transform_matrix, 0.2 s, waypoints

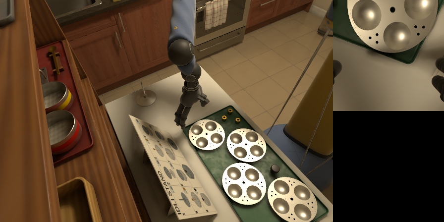R 616 -409 101, 0 0 -100, 100 7 0, 138, tips 0 -81 176, 15 79 178, -15 79 178. Camera 1028 28 912, -33 -52 -79, -76 64 -11
matrix: -0.070 0.998 0.002 0.616 0.998 0.070 -0.003 -0.409 -0.004 0.002 -1.000 0.101; gripper: 0.138; thumb: 0.000 -0.081 0.176; index: 0.015 0.079 0.178; middle: -0.015 0.079 0.178

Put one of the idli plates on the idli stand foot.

matrix: -0.174 0.985 0.002 0.603 0.985 0.174 -0.002 -0.360 -0.003 0.001 -1.000 0.082; index: 0.015 0.080 0.178; middle: -0.015 0.080 0.178
